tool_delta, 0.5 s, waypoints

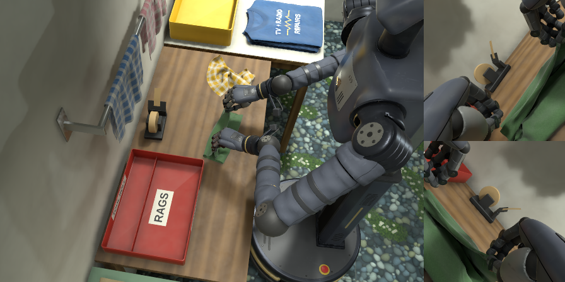R 113 1252 958, -40 91 11, -91 -39 -13, 0, tips 16 48 121, 21 60 125, 4 56 124, -13 53 122, -28 56 110. L 72 1251 792, -40 91 10, 75 39 -54, 0, tips 15 -50 121, 21 -56 125, 4 -54 124, -13 -51 122, -28 -54 110. Base. Camera 2099, 3 84 54, 100 -3 0

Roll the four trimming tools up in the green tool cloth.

R501498500499500500500t502512495i499486495m500497498r500501500l500500500 L501503499501499500500t501502502i500506500m500502502r500500499l500501500
